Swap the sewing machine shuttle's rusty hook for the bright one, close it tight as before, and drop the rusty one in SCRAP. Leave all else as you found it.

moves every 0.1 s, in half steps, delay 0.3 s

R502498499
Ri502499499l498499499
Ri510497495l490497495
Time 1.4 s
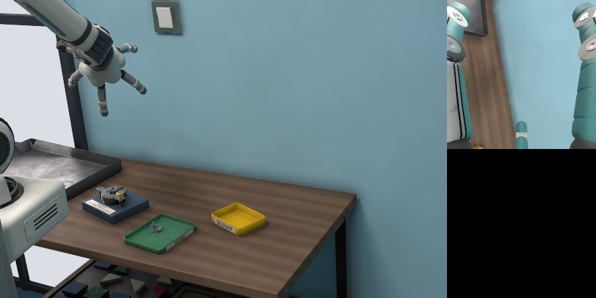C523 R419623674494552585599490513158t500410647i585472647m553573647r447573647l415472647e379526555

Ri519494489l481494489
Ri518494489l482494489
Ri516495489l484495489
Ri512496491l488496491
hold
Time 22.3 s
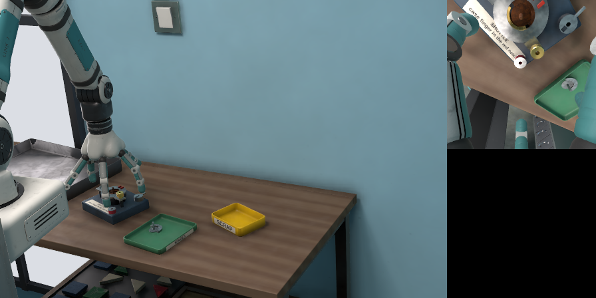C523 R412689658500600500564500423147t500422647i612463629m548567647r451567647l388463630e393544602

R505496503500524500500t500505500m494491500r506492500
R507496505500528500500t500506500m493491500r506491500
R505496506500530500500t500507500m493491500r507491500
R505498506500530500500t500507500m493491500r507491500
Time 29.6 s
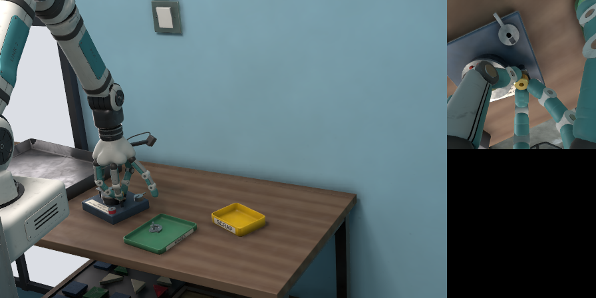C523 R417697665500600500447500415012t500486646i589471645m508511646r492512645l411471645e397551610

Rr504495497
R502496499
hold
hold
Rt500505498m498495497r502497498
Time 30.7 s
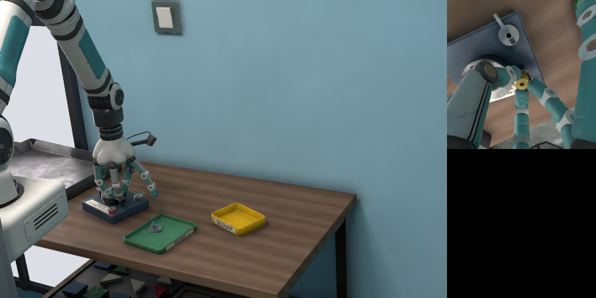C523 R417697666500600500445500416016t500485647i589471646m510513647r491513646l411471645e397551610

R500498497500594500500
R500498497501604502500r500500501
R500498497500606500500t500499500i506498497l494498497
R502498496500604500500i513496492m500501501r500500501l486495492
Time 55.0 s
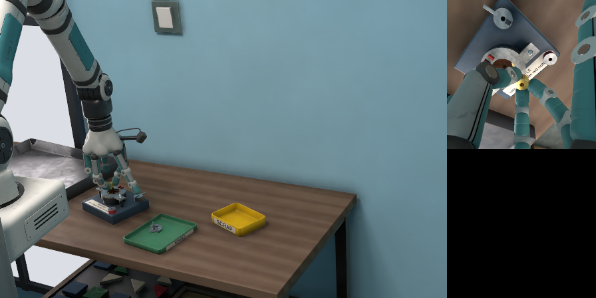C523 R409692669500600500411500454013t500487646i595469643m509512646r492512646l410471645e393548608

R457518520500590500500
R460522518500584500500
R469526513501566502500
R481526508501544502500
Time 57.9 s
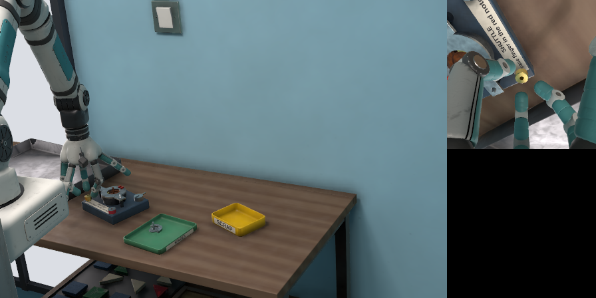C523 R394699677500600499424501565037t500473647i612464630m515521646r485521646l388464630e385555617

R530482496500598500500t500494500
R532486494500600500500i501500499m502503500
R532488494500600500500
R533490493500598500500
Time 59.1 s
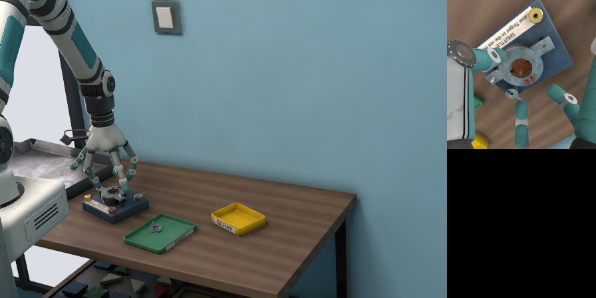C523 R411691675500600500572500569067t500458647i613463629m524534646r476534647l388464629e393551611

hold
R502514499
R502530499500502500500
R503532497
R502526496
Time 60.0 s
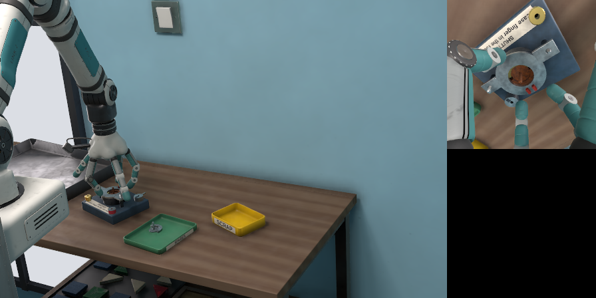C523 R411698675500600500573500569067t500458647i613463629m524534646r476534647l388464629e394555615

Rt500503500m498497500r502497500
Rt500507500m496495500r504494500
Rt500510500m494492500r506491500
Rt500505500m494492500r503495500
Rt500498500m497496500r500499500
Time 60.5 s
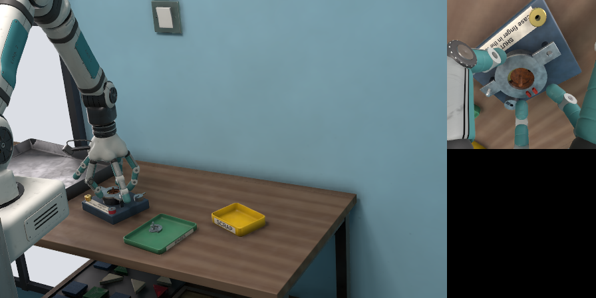C523 R411698676500600500573500569064t500460647i613463629m524533646r477533647l388464629e394555615

Rt500504499i499500501m499498499r503496499
Rt500509497i496501504m497496497r505494497l504501504
Rt500510497i494502505m497495498r506493497l506502505
Rt500509497i493502506m496495498r505493497
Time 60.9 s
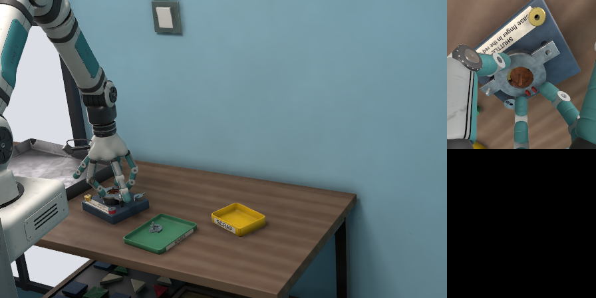C523 R411698676500600500573500569051t500465647i613463629m519526647r480527647l388464629e394555615

Rt500510497i494502505m496494498r506493497l506502505
Rt500511496i494502505m495493497r506492497l506502505
Rt500512496i494502505l506502505
Rt500512495i494502504m494492496r507490496l506502504
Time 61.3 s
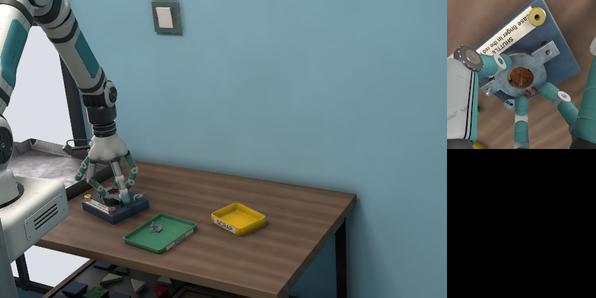C523 R411698676500600500573500569049t500467646i607465634m519526646r481526646l393466634e394555615

R502496496
R502486496l503501502
R500474497i496501502l505501503
R500468497i495502503
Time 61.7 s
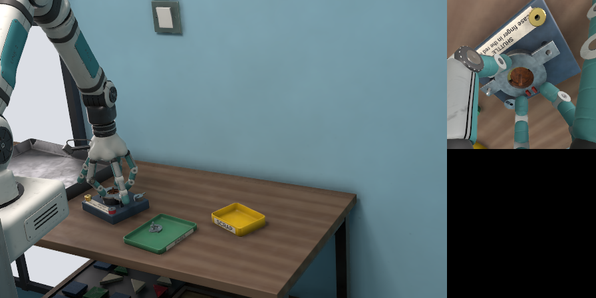C523 R411698676500600500573500569049t500468646i600468640m519526646r481526647l400468640e394555615

R513472497
R534478500i495502502l502501501
R562494503
R586510504i497501501l502501501
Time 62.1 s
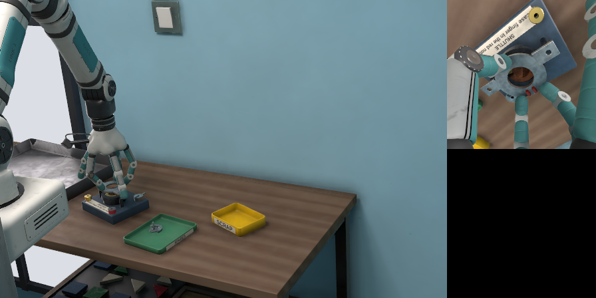C523 R411693675500600500573500569049t500468646i595469642m519526646r481526647l405469643e394553613

R601524502i497501501l502501501
R605532504
R602538504
R593544503l502501501
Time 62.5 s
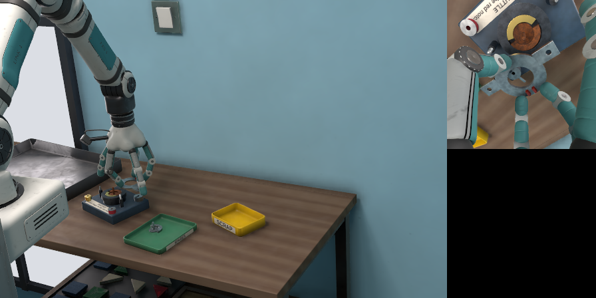C523 R426693676499600500573501569049t500468646i591471644m519526646r481526647l407470643e399554612

R574544501
R547540500
R523534499
R507526499
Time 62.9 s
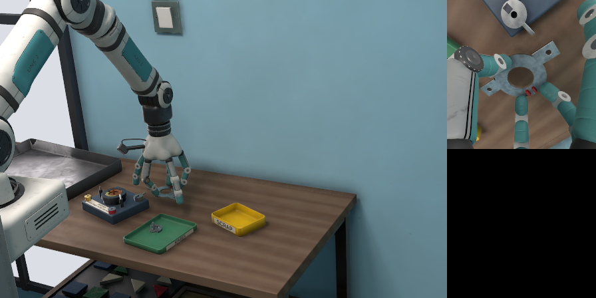C523 R447703678499600499573501569049t500468646i589471645m519526646r481526647l408471644e412565616

R500516497
hold
R499500498
hold
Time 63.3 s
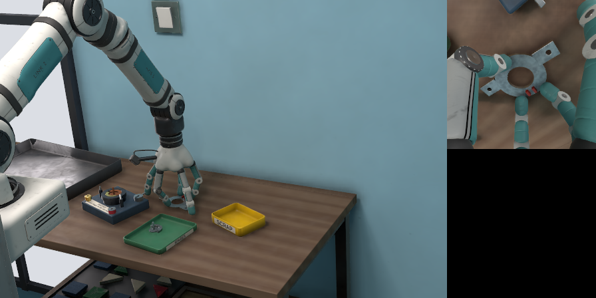C523 R452710678500600500573501569049t500468646i589471645m519526646r481526647l409471645e416572618

hold
Rt500510496i502499499m495493497r506492496l499499499
Rt500503498i512496494m499498499r502497498l490496494
Rt500496500i519494489m503504500r497504500l483494489
Rt500493500i517494489m504506500r496506500l483495488
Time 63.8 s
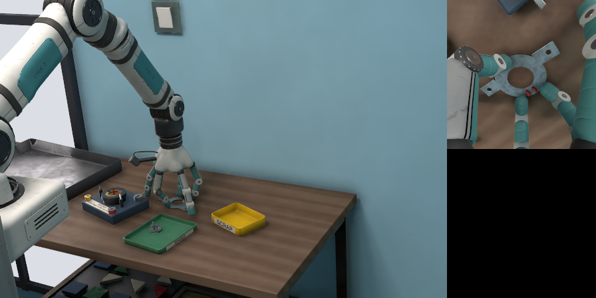C523 R451710678500600500573500569049t500468646i589471645m519526646r481526647l409471645e416572619

Rt500492501i512496491m504507501r495507501l488496491
Rt500495500i508497493m502504500r497504500l492497493
hold
hold
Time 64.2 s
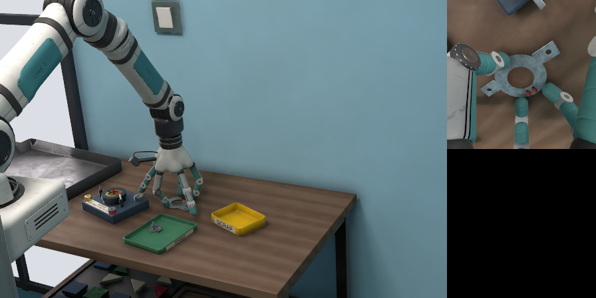C523 R451710678500600500573500569058t500463646i606465635m522530646r479530647l394465635e416572619

Rl498500498
hold
Rl497499497
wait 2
R500482497t500503500m499498500r502497500l498499498
R497468497t500506500m497495500r504494500
R485460497t500509500m495492500r506492500
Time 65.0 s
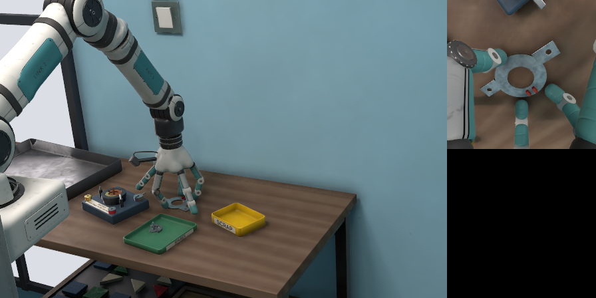C523 R451710678500600500573500569064t500460646i613463629m523532646r477533647l389464631e416572619

R463458497t500510500m494491500r506491500
R437456495t500511500m493491500r507490500l499500499
R412456495t500511500m493491500r507490500
R398458493t500511500m493491500r507490500
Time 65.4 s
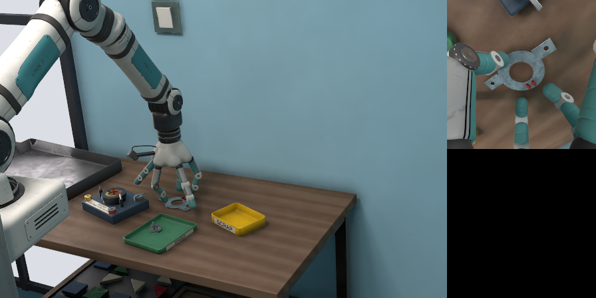C523 R450705678500600500573500569054t500465646i613463629m521528646r480528647l388463630e415568617

R394462491t500504500m498497500r501499499
R400470492t500509496i498501502m495493496r506492496l500500499
R411478493t500501500i500500499m499499500r501498500l498499498
R434486492t500503501i500500499m498497501r502497501
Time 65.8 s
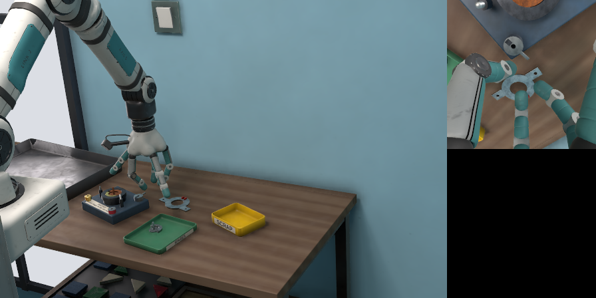C523 R433696677500600500573500569027t500479646i613463629m513518647r488517647l389464631e404558614

R456492494i501500499
R479498497t500504498m498497498r503497498l498500498
Rt500517490i499500502m491487491r510486491l501501501
Rt500500501i500500501m499499500r500500501l499500499
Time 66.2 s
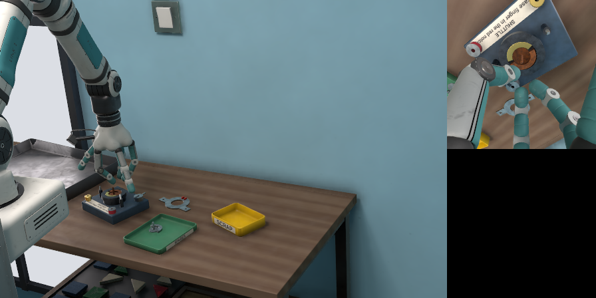C523 R414691676500600500573500569018t500483646i612464630m510514646r490513646l390464631e394552611

Rr498503502l497499497
Rt500492505
Ri501500499
R500500497t500499500
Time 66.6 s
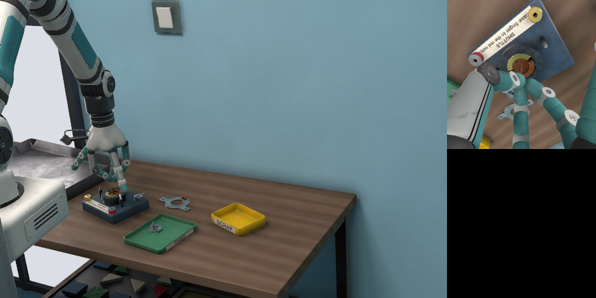C523 R411691675500600500573500569001t500493642i613463629m507507643r494506643l390465632e393551611

R502514496
R502528496
R500530497
R500524497
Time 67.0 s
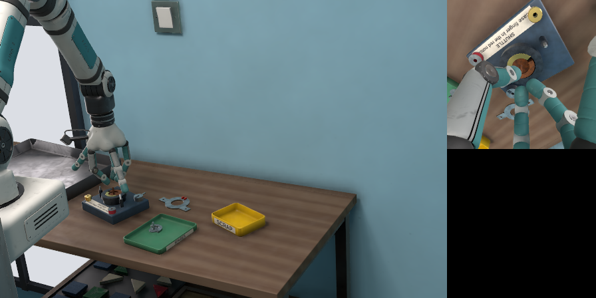C523 R411691675500600500573500569013t500485647i611464631m508512646r491512646l389464631e393551611

R500512497
hold
hold
Rt500502500m500499500r501499500l498499498
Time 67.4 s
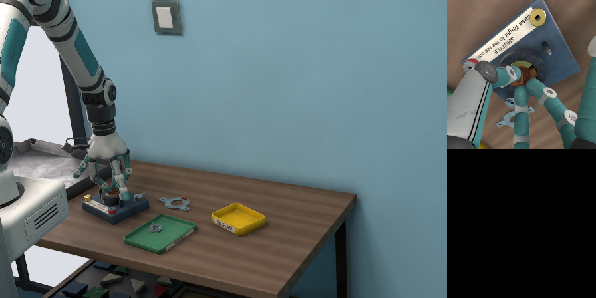C523 R411697675500600500573500569013t500485646i611464631m508512646r491512646l389464631e394554614

Rt500505500m498497500r503496500
hold
Rt500505500m497496500r503496500l499500499
Rt500505500m497496500r503496500
Rt500505500m496496500r504495501
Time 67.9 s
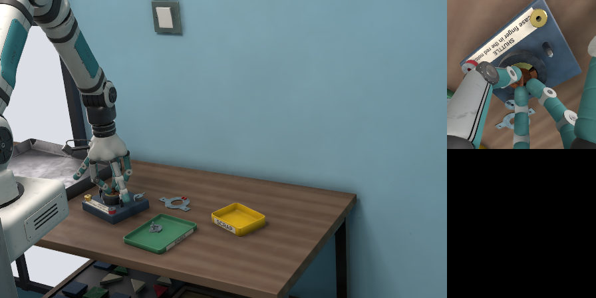C523 R411698675500600500573500569011t500487647i611464631m508511646r492511647l388464630e394555615

Rt500501500m495495502r504495502
Rt500503498i501499499m498498498r503497497
Rt500506495i499500501m496495494r505494492l501500501
Rt500511493i496501504m495493491r506492490l504501504
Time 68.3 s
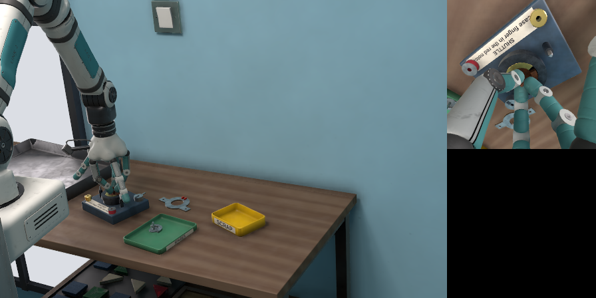C523 R411698675500600500573500569003t500492647i611464631m506508648r494508648l389464631e394555615

Rt500509494i493503506r505493493l507502506
Rt500508496i493502506m495493495l507502506
Rt500507496i494502505l507502505
Ri494502505l505502504
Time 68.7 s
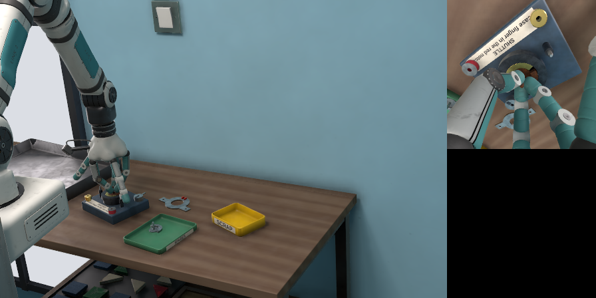C523 R411698675500600500573500569001t500493646i610464632m506507647r495507647l390464632e394555615

hold
Rl504501503
R502494499l502501501
R502486499
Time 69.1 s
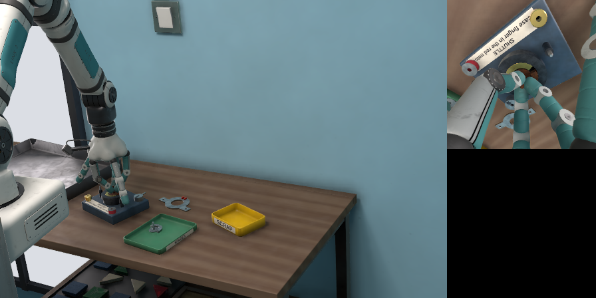C523 R411698675500600500573500569001t500493646i603467638m506507647r494508647l398467639e394555615

R500482497
R503480495502496499500
R518480490506484498500
R534478485510468497500
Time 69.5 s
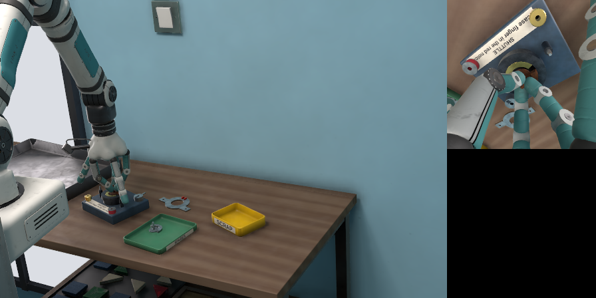C523 R411697675500600500573500569001t500493646i600468640m506507647r494508647l403469642e394554614

R555482475512448493500
R568488470515434487500
R576494466516428482500
R574494467513430479500
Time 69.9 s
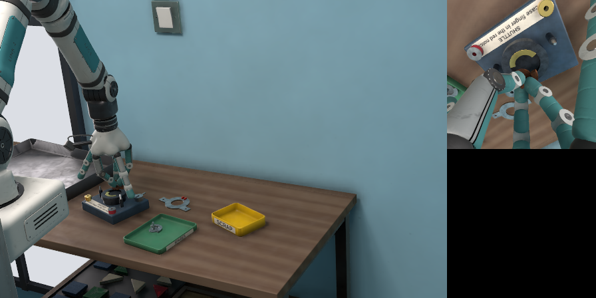C523 R415693674501600504564497577001t500493646i600468640m506507647r494508647l405470643e395551610

R571496467509432477500
R570498468507436474500m494492494r506492494
R568500470505440472500
R567498471504442471500
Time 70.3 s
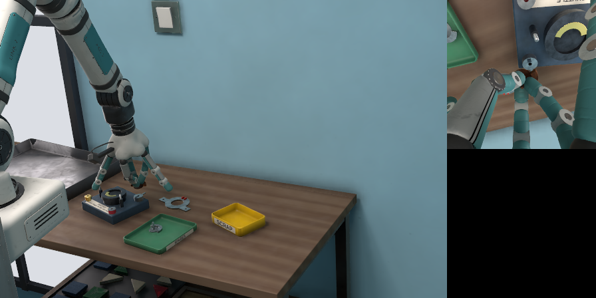C523 R430691668508598517517482597001t500493646i600468640m506507647r494508647l405470643e400547603

R573498469502440467500
R576500466499440464500
R565500469497450468500
R549500478497464477500t500506497
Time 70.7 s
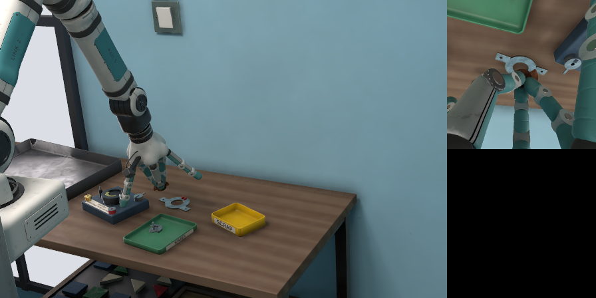C523 R445691662517595527468479593001t500493646i600468640m506507647r494507647l405470643e406546599

R540498482495474481500
R537498482496478483500
R534498482496480483500
R536500483496480483500
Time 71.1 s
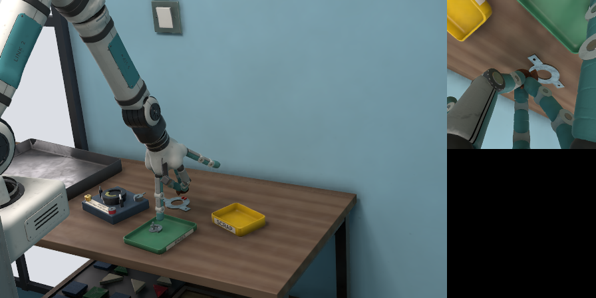C523 R458692657526590534433491574001t500493646i600468640m506507647r494507647l405470643e411546596

R537500482495478481500
R555500475491470474500
R573500469486460465500
R584502464485458463500
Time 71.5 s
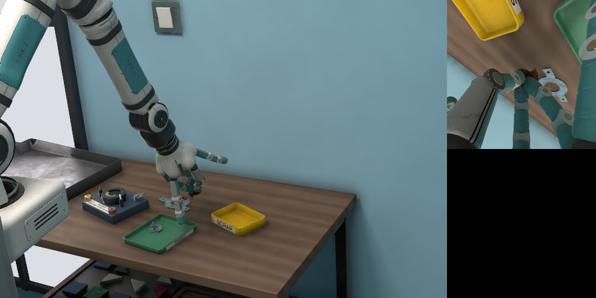C523 R466692654531588536422503562001t500493646i600468640m506507646r495507647l405470643e414547595

R586502463483466467500
R578500466486474473500
R556500474489484480500
R536498483494494489500
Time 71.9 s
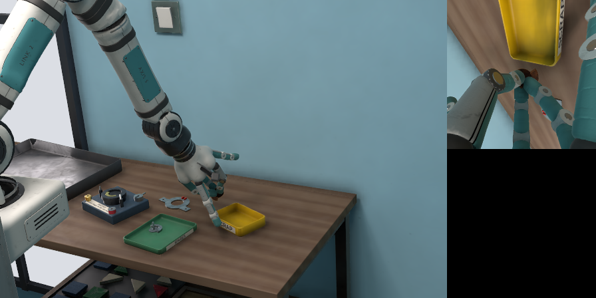C523 R481692648541583538411526538001t500493646i600468640m506507646r495507646l405470643e421550592

R515498493m494494495r505492495
R503498497
hold
hold
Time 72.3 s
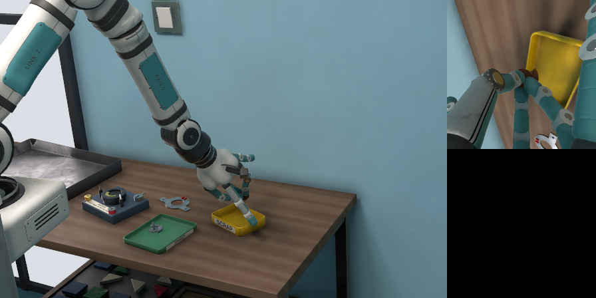C523 R494693643548580537412542524001t500493646i600468640m506507646r495507646l405470643e427553590

hold
hold
hold
R497498500
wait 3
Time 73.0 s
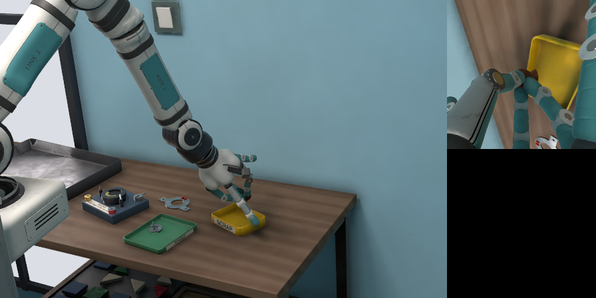C523 R495693642548580537412542524001t500493646i600468640m505507646r494507647l405470643e427553590

R491510502500498500500
R485524504t500508495m495493495r505492495
R487534503
R493534501502500499500
